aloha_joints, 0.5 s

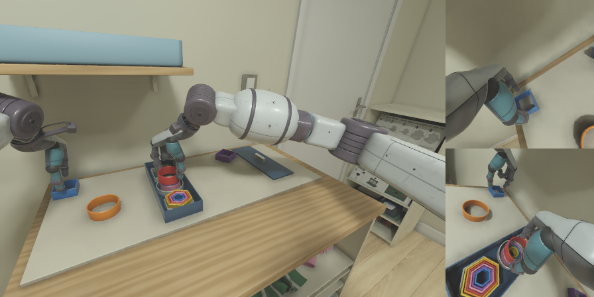R joints 125 25 -78 94 68 -72 38, 821 91 961, 0 -1 -100, 84 54 0, 43, tips 22 15 153, 21 101 154, 9 55 79. L joints 121 54 -74 82 67 -70 30, 924 391 947, 0 1 -100, -100 -2 0, 40, tips 21 -17 153, 22 -99 155, 9 -54 93. Torso joints 290. Base. Camera 253 195 1288, 81 -42 -40, -45 -89 4
[2.113, 0.934, -1.289, 1.431, 1.169, -1.220, 0.526, 0.33, 0.021, -0.017, 0.153, 0.022, -0.099, 0.155, 0.009, -0.054, 0.093, 2.178, 0.429, -1.367, 1.636, 1.181, -1.255, 0.657, 0.36, 0.022, 0.015, 0.153, 0.021, 0.101, 0.154, 0.009, 0.055, 0.079, 0.290, 0.000, 0.000, 0.000]

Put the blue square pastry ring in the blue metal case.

[2.088, 0.933, -1.285, 1.427, 1.174, -1.194, 0.512, 0.39, 0.021, -0.012, 0.153, 0.022, -0.104, 0.155, 0.009, -0.055, 0.092, 2.152, 0.436, -1.371, 1.649, 1.156, -1.236, 0.669, 0.24, 0.022, 0.026, 0.152, 0.022, 0.091, 0.154, 0.009, 0.055, 0.080, 0.290, 0.000, 0.000, 0.000]
